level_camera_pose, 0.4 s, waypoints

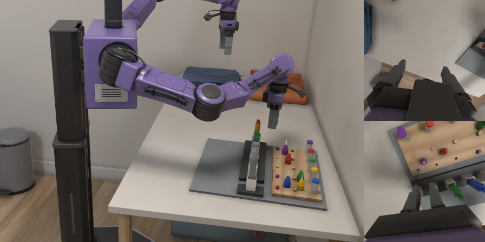R 344 579 1410, -1 100 0, -32 0 -95, 26. L 198 404 1795, 0 100 0, 11 0 -99, 94. Base. Camera 1506, 1 38 92, 100 -4 0
R586645603499600500468500405026 L549601699500600500511500401094 B500500500

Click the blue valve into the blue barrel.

R594659604500600500462500407026
